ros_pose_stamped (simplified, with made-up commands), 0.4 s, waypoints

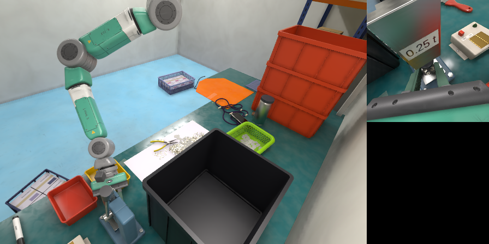R 431 247 49, 30 70 -64, 92 -39 0, 30. Base. Camera 538 577 713, -60 -48 -63, -67 73 9
pose: {position: {x: 0.4310, y: 0.2466, z: 0.0494}, orientation: {x: -0.756, y: -0.500, z: -0.351, w: 0.234}}
gripper: {position: 0.0303}
base: {forward: 0.0000, left: 0.0000, turn_left: 0.000}

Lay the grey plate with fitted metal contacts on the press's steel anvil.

pose: {position: {x: 0.4335, y: 0.2514, z: 0.0464}, orientation: {x: -0.758, y: -0.498, z: -0.352, w: 0.233}}
gripper: {position: 0.0245}
base: {forward: -0.0001, left: 0.0000, turn_left: 0.000}
